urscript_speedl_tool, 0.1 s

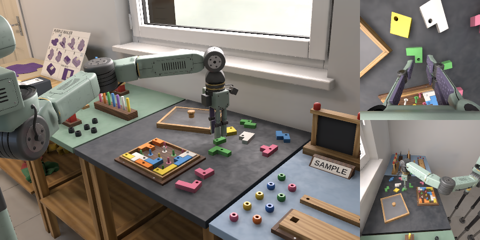R 86 535 1113, 0 100 -1, 48 -1 -88, 31. Base. Camera 590, -3 40 92, 100 8 0

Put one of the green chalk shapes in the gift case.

speedl(in_tool([0.008, -0.003, 0.028, -0.01, -0.02, -0.04]), a=5)
rq_move(188)
set_base([0.000, 0.000, 0.00])
